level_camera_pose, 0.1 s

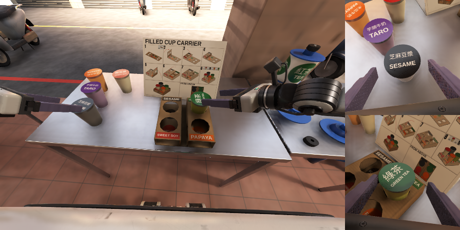R 169 312 351, -52 57 63, 81 8 59, 101. L -398 307 304, 23 76 61, 93 0 -36, 104. Base. Camera 1266, 0 77 64, 100 0 0
R542578338448557563581508559101 L401577326523576561593500464104 B500500500

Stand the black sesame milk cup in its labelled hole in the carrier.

R556576336456557569589516543101 L401580329523576561593500464104
